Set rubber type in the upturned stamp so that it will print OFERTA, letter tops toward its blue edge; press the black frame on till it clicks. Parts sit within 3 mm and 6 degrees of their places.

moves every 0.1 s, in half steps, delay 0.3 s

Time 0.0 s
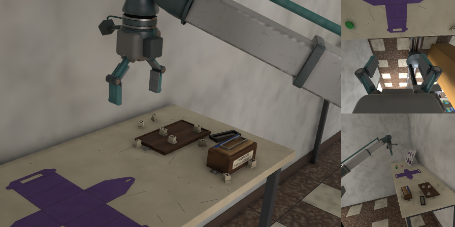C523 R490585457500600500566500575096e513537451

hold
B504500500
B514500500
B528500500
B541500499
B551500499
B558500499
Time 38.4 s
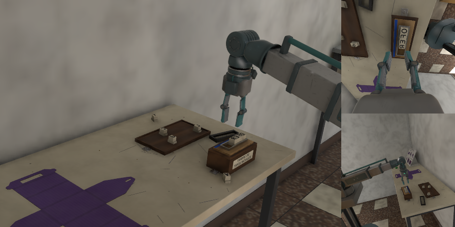C523 R555632558500600500586501449034e572582538

R401456618500386500500
R397476623500386500500
R396496625500384500500
R396510625500384500500
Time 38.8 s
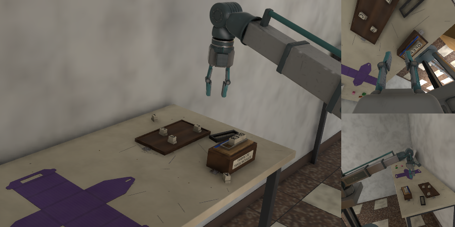C523 R542617573499600500600501505034e560568552

R399524624500384500500
R399538622502384501500
R403556616502384501500
R407570611502386501500
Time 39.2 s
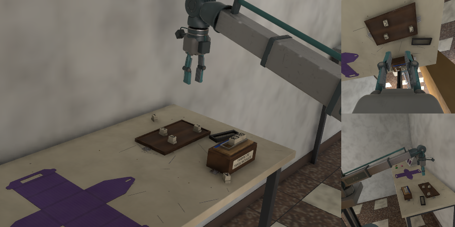C523 R525616593500600499577501564034e543565573

R414588603500386500500
R423604593500388500500
R436624577502398501500
R450632560502414501500
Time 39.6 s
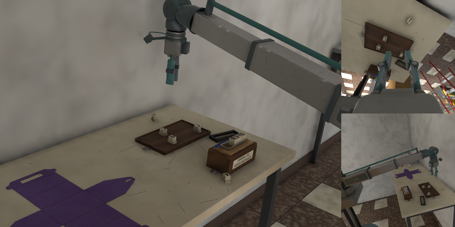C523 R510625612500600500523500597034e528571592

R468626536502440501500
R483604520500464500500
R494568506
hold
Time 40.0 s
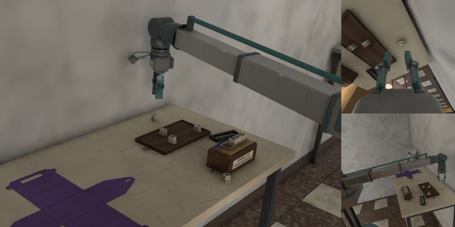C523 R499645625501600500468500595034e516587605

hold
hold
hold
R500518500
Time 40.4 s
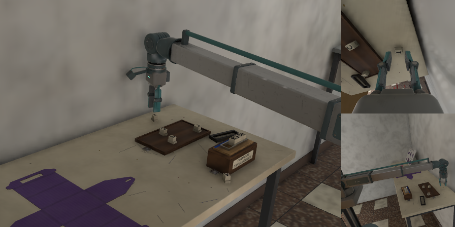C523 R498656626501600500458501591034e514600607

R502534501
R501546503500502500500
R501542503
R501528503499502502500
R500516500
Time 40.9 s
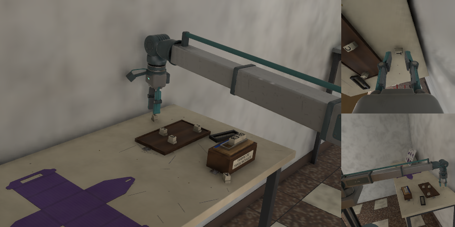C523 R498658626501600500458500591034e514602607

hold
hold
hold
R500500500500500500480
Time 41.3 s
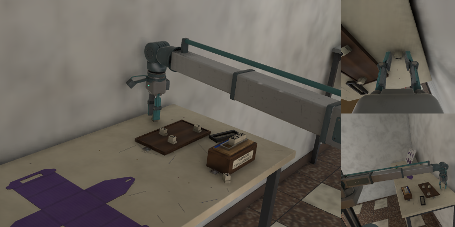C523 R498664627500600500459500591034e515607608

hold
hold
hold
hold
hold
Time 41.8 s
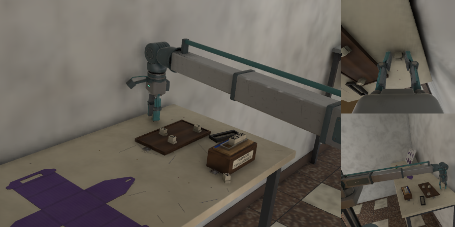C523 R498664626500600499459500591032e515607608

R503496497
R514470483500498500494
R528440465500496500500
R550416434500490500500
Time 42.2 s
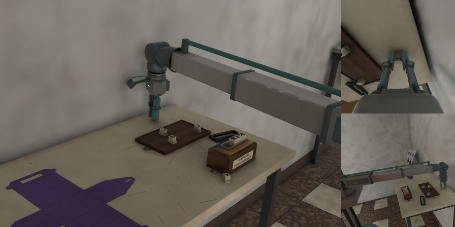C523 R498664626500600499459500591019e515607608

R569410406500486500500
R586414386500482500500
R592422378500480500500
R596428373500478500500
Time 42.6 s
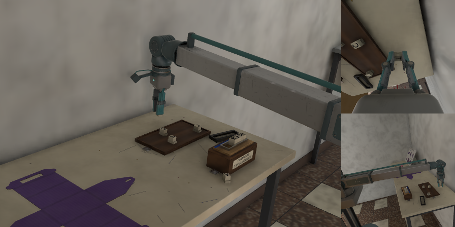C523 R503655620500600500456500590019e518600603

R597434371500476500500
R598440367501476498500
R600446366501476498500
R601454364499476497500
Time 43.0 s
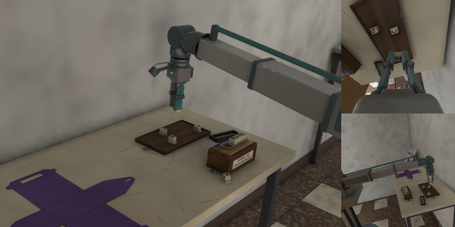C523 R518642600499600500446500584019e533589584

R603464364498476499500
R603478363498478499500
R603496364500478500500
R592530378500482500500
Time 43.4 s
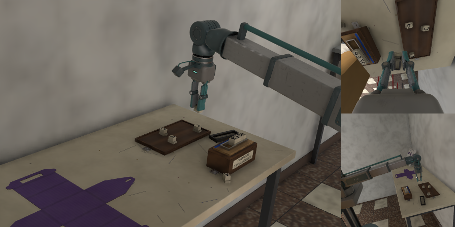C523 R534633578500600501435500576019e549581562

R578562398500484500500
R550578434498490499500
R526572464
R509550486
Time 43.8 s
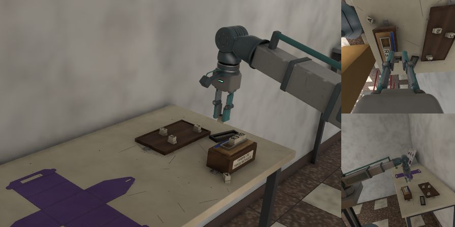C523 R550634557500600501427499568019e565580541

hold
hold
hold
hold
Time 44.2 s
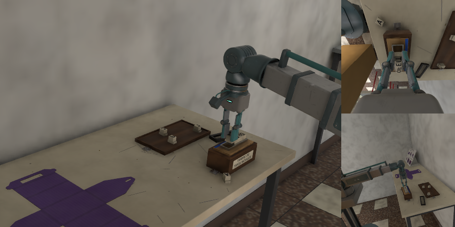C523 R555644551500600500425500566019e572590532

hold
R502502501
R501504503
R501508503
R499512502
R500514500
R502512501
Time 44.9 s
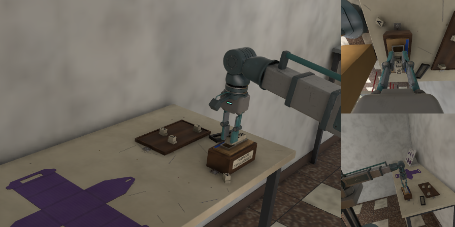C523 R555645551500600500425500566019e572591532

R501510503
R503506503
R501504503
hold
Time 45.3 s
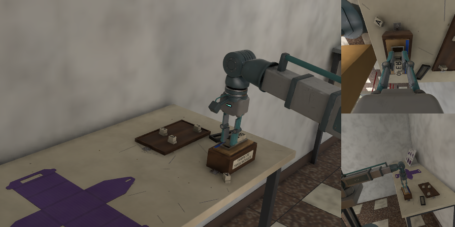C523 R555647551500600500425500566019e572593533

hold
hold
R500502500500500500511
hold
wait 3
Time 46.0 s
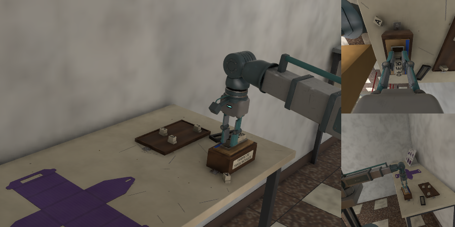C523 R555648551500600500425500566019e572594533

hold
R500494500
R500470500502502501500
R500440494502510501500
R500416466505526504500
